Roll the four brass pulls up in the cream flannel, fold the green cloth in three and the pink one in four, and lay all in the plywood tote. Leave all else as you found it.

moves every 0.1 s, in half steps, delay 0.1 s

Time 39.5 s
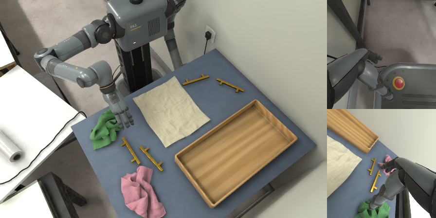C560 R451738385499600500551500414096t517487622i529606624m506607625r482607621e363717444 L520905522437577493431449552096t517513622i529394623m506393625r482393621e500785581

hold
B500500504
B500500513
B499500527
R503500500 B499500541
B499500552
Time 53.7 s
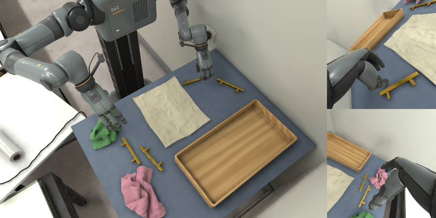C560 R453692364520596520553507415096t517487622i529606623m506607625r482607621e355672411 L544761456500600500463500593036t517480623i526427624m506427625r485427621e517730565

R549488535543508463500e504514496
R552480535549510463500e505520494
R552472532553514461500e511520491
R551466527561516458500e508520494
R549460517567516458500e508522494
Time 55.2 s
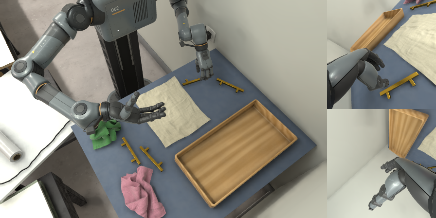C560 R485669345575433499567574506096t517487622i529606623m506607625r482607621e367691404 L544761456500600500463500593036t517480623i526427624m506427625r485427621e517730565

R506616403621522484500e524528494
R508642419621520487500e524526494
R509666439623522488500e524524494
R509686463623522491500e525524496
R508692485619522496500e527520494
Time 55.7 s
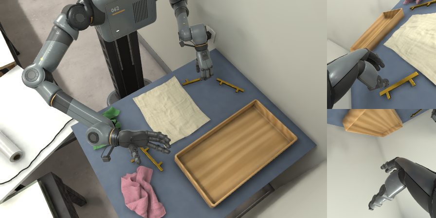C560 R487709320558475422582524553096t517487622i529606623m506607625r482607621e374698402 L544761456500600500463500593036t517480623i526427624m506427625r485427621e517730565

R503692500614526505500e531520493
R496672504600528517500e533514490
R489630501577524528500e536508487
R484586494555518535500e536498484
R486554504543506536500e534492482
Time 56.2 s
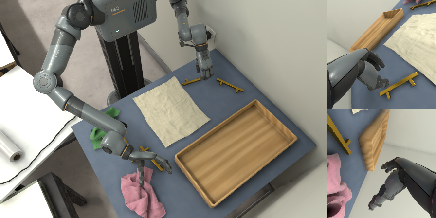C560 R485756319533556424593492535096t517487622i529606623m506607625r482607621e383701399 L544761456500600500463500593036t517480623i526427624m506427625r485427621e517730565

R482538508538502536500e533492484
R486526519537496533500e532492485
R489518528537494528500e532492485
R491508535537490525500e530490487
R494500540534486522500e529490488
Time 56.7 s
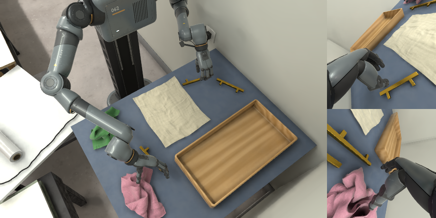C560 R480766324512586450593508537096t517487622i529606623m506607625r482607621e392699395 L544761456500600500463500593036t517480623i526427624m506427625r485427621e517730565

R496496544532484518500
R496490544532484515500
R496484544529484512500
R497482543526484510500
R497480537523484510500
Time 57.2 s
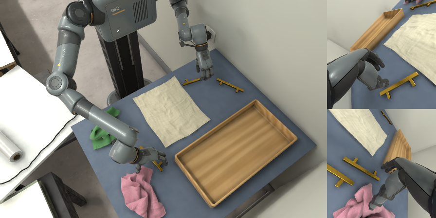C560 R479764338504598478584508553096t517487622i529606623m506607625r482607621e398696393 L544761456500600500463500593036t517480623i526427624m506427625r485427621e517730565

R498480533520484507500
R499480528519486506500
R497482524516488503500
R498484520511490502500
R500490516509494502500
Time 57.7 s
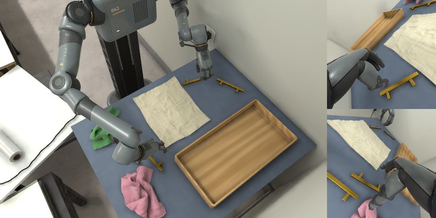C560 R478759347501600496576502565096t517487622i529606623m506607625r482607621e402695392 L544761456500600500463500593036t517480623i526427624m506427625r485427621e517730565

R499492510507496501500
hold
hold
hold
Rt500502500i500499500r500499500 L499500501
R500500503t500507502i500496501m500498500r500495500 L497500503
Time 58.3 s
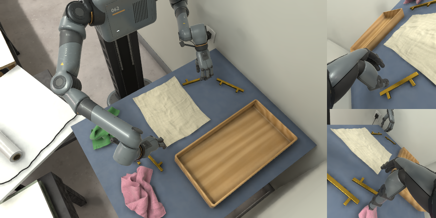C560 R478758349500600500574500567096t517487622i529606623m506607625r482607621e403694392 L544761456500600500463500593036t517480623i526427624m506427625r485427621e517730565

Rt500504501m500495500 L497500503
R501502501t500505501i499495501m500498500r500498500 L498502506
R501504501m500495500r500496500 L498502506
R501506501t500505501i500497501m500499500r501494500 L497502503
R501508501t500517502i499491501m500495500 L497504503
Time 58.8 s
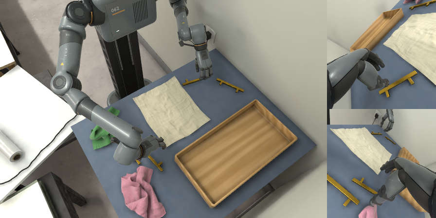C560 R478758349500600500574500567090t517495624i528599625m506602625r483601621e403695392 L544761458500600500463500593036t517480623i526427624m506427625r485427621e516730566

R500508503t500505500i500496500m500496500r500498500 L496506504500502500500
R500508503m500495500r500495500 L498508506
R501510501t500497499i500499499m500493500 L498508506
R501512501t500502499i500497499m500495500r500495500 L497508503
R500514500i499494500m500493500r500495500 L497508503
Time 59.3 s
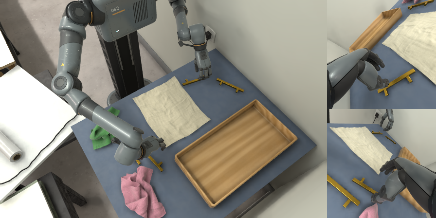C560 R479761350500600500574500567076t517501624i528593625m506595625r483593621e403696392 L543763459500600500464500593036t517480623i526427624m506427625r485427621e515729567

R500514500t500504500i500495500m500495500r500495500 L497510503
R500514503t500505500i499494500m500495500r500495500 L497512503
R500516503t500505500m500495500r500495500 L499512504
R500518500i500495500m500495500r500495500 L499512504
R500518500t499504500i499495500m500495500r500495500 L497514503
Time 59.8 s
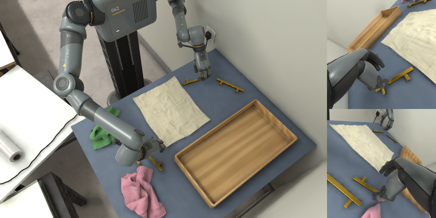C560 R479765350500600500574500567061t517508624i527585625m506587625r484585621e405698393 L542766460500600500464500593036t517480623i526427624m506427625r485427621e513729569

R501518501t499505500i500495500m500495500r500495500 L497516503500502500500
R501520501i500495500m500495500r500495500 L497516503
R500522500t500506500i500495500m500495500r500495500 L497518503i500499500m500501500r500501500
R500524500t500504500i500495500m500495500r500495500 L497520503t500496500i500502500m500502500
R500526500t500504500i500495500m500495500r500495500 L499524501t500499500i500501500m500501500
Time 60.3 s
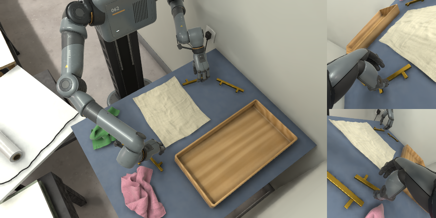C560 R479771350500600500574500567047t517515624i526578625m506579625r485578621e407700394 L541771460500600500465500594036t517480623i526427624m506427625r485427621e511728570

R500526500t500504500i500495500m500495500r500495500 L499524501t500497500m500501500
R499522499t500504500m500495500 L499520501t500501500
R500512500t500504500m500497500 L500512500
Rt501506499i500496499 L500504500
Rt500501500i500499500
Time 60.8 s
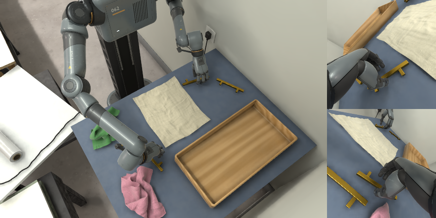C560 R479776350500600500574500567035t517520624i526572625m506572625r485572621e409702395 L541776461500600500465500594033t517478623i526428624m506428625r485428621e510729570

Rt500504500i500497500m500498500
Rt500499501i500502501m500499500
R500502500t500499500m500501500
R500506500i500502500m500501500
R500510500
R500510500
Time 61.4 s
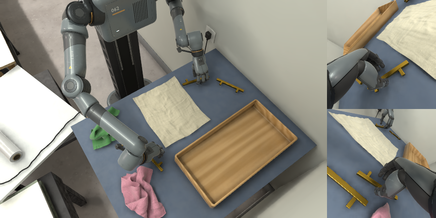C560 R479777350500600500574500567034t517522623i526572625m506572625r485572621e410702395 L541776461500600500465500594034t517478623i526428624m506428625r485428621e510729570

R500508500
R500508500
R500508500
R500508500
R500510500
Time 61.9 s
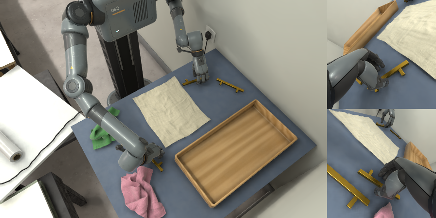C560 R479780350500600500574500567034t517521623i526572625m506572625r485572621e411703395 L541776461500600500465500594034t517478623i526428624m506428625r485428621e510729570

R500500500
hold
hold
hold
hold
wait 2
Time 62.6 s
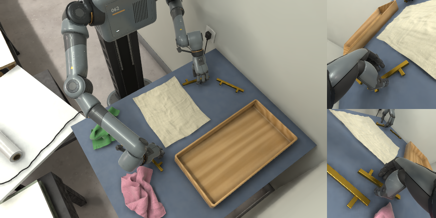C560 R479780350500600500574500567034t517521623i526572625m506572625r485572621e411703395 L541776461500600500465500594034t517478623i526428624m506428625r485428621e510729570

L500502500
L500506500
L500510500
L500510500
Rt499500501 L500508500
L500508500
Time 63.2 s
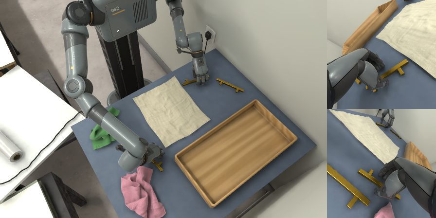C560 R479780350500600500574500567034t517521623i526572625m506572625r485572621e411703395 L541778461500600500465500594034t517478623i526428624m506428625r485428621e510729570

L500508500
L500510500
R500502500501498501500 L500510500
R500500500500500500500 L500500500
hold
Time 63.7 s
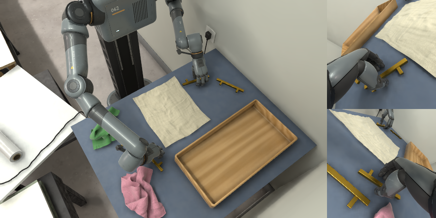C560 R479780350500600500574500567034t516522624i526572625m506572625r485572621e412703395 L541780461500600500465500594034t517478623i526428624m506428625r485428621e510729569

Rt500500499
Lm500499500
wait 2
Rt500501500i500499500m500499500r500499500 Lm500501500r500501500
Rt500504500i500495500m500495500r500495500 Lt500496500i500504500m500505500r500505500
hold
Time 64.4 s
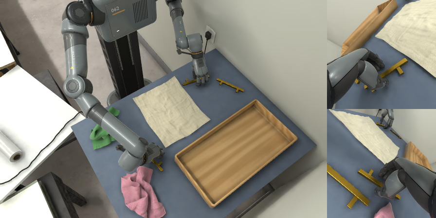C560 R479780350500600500574500567031t516523623i526570625m506571625r485571621e411703395 L541780461500600500465500594033t517478623i526429624m506429625r485429621e510729569

Rt500504500i500495500m500495500r500495500 Li500504500m500505500r500505500
Rt500504500i500495500m500495500r500495500 Lt500496500i500504500m500505500r500505500
Ri500495500m500495500r500495500 Li500504500m500505500r500505500
Rt500503500i500495500m500495500r500495500 Lt500497500i500504500m500505500r500505500
Rt500504500i500495500m500495500r500495500 Lt500496500i500504500m500505500r500505500
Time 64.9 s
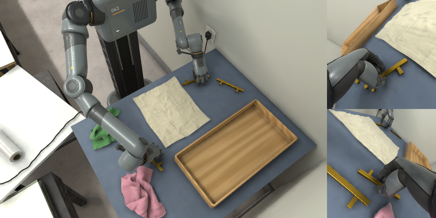C560 R479780350500600500574500567018t516528623i525562625m506563625r486563621e411703395 L541779461500600500465500594020t517473623i525435624m506437625r486437621e510729569

Rt500504500i500495500m500495500r500495500 Li500504500m500505500r500505500
Rt500504500i500495500m500495500r500495500 Lt500496500i500504500m500506500r500505500
Rt500504500i499495500m500495500r500495500 Lt500496500i500504500m500506500r500505500
Rt500499500i500498500m500494500r500495500 Lt500496500i500504500m500506500r500505500
Rt501507498i500497498m500499499r500495500 Lt500501500i500504500m500500499r500505500
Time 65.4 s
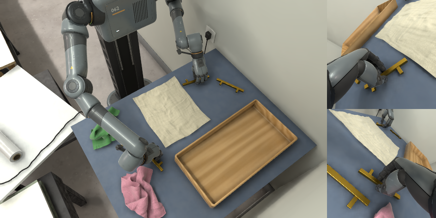C560 R479780350500600500574500567009t516531624i524557625m506556625r487556621e411703395 L541779461500600500465500594011t517470624i525441625m506444626r487444621e510729569

Rt502516495i499493497m500498498 Li500505500r500504500
Rt503525491i499489495m500496497r500497499 Li500505500r500500499
Ri499488495m500495497r500496498 Lt500499500i500505500
Rt502523492i499486495m500494497r500495498 Lt501491499i500502499m500502500r500502499
Rr500496498 Lt501482495i499507496m500504498r500501500
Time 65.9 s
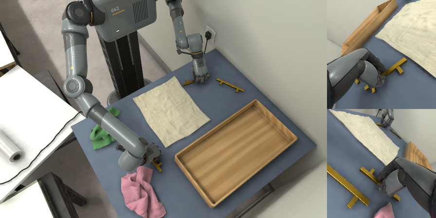C560 R479780350500600500574500567007t517533623i524557624m506556624r487554621e411703395 L541779461500600500465500594010t517471624i524445625m506444624r487446620e510729569

Lt502475491i499511494m500506497r500502499
Li499513494m500506497r500503499
Lt502477492i499515494m500507498
L500500500r500503499
Lr500504499
Lm500506497
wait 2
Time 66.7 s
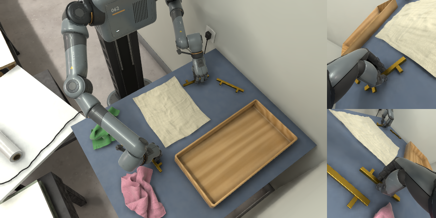C560 R479780350500600500574500567006t517533623i524557625m506556624r487554621e411703395 L541779461500600500465500594006t517468623i524445625m506446624r487447621e510729569

R500496500 L500496500
R500488500 L500488500
R501480501 L501478499
R502472504 L501472499
R500470503 L500470500
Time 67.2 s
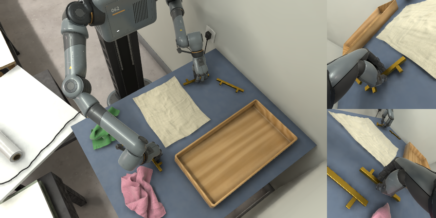C560 R479777350500600500574500567006t517533623i524557625m506556624r487554621e410702395 L541776460500600500465500594006t517468623i524445625m506446624r487447621e510729570

R500472503 L500472500
R500476503 L500478500
R500482500 L500482500
R501490501 L500490500
R501496501 Li499514494r500504498
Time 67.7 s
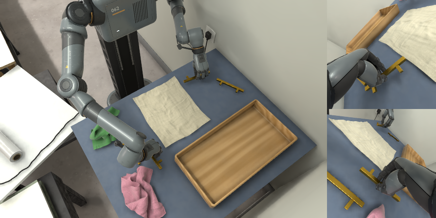C560 R479770351500600500574500567006t517533623i524557625m506556624r487554621e406700394 L541770460500600500465500594006t517468623i524445625m506446624r487447621e512728570

hold
hold
R502496507500506500500
R505494515500514500500
R508492524500520500500
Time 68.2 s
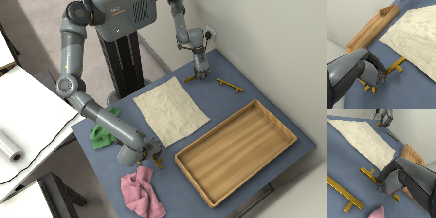C560 R480770352500600500578500563006t517533623i524557625m506556624r487554621e403701394 L542770460500600500465500594006t517468623i524445625m506446624r487447621e512728570

R512490529500526500500
R513488533500530500500
R515490535500530500500e456496507
R515494535501528499500t501522491i499485494m500495498e462494507
R513494533501528499500
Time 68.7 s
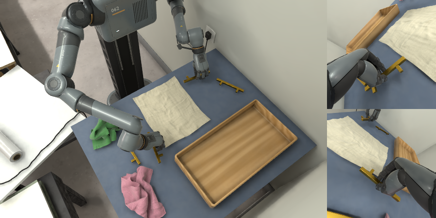C560 R484767361500600500592500540006t517533623i524557625m506556624r487554621e391701396 L541770460500600500465500594006t517468623i524445625m506446624r487447621e512728570

R515494535500530500500
R515494535500530500500
R515494535500530500500
R516496536501530499500
R518496534501528499500
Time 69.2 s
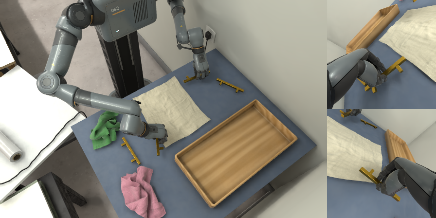C560 R488766370500600500599500512006t517533623i524557625m506556624r487554621e384701399 L541770460500600500465500594006t517468623i524445625m506446624r487447621e512728570

R518498537500528500500
R518500537500530500500
R519500536500530500500
R521500540500530500500
R522500541500530500500
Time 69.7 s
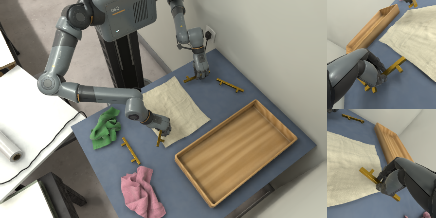C560 R493766381500600500599500484006t517533623i524557625m506556624r487554621e383707402 L541770460500600500465500594006t517468623i524445625m506446624r487447621e512728570

R524500543500530500500
R525502547500528500500
R525504547500528500500
R525504547500530500500
R525504544500530500500
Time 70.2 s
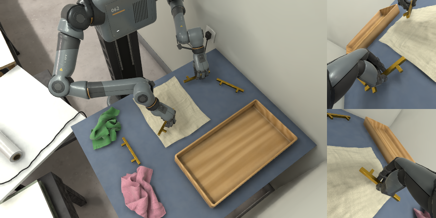C560 R500767393499600500590501457006t517533623i524557625m506556624r487554621e388719409 L541770460500600500465500594006t517468623i524445625m506446624r487447621e512728570

R525506544499530499500
R524510540499530499500
R521510537500528500500
R519510533500528500500
R516514527500528500500e533524524
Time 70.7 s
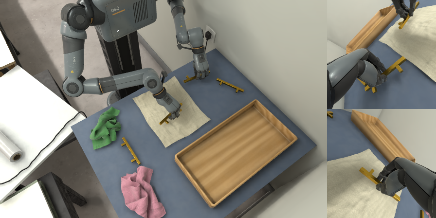C560 R506769403500600500576500436006t517533623i524557625m506556624r487554621e396728416 L542770460500600500465500594006t517468623i524445625m506446624r487447621e512728570

R511520521500524500500e525518520
R506524514500518500500
R503530508500512500500
R502532504500506500500
R500520503
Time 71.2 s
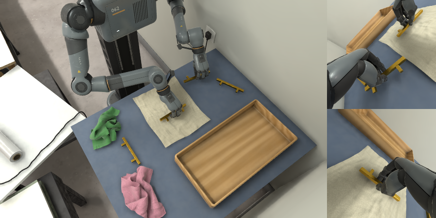C560 R508777407500600500563500422006t517533623i524557625m506556624r487554621e402734423 L542770460500600500465500594006t517468623i524445625m506446624r487447621e512728570

hold
R500500500500500500500
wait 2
R500502500
R500504500
R500506500
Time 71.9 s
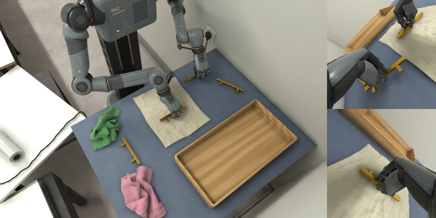C560 R508778407500600500563500422006t517533623i524557625m506556624r487554621e402734423 L542770460500600500465500594006t517468623i524445625m506446624r487447621e512728570

R500506500
R500506500
R499506501
hold
R500500500
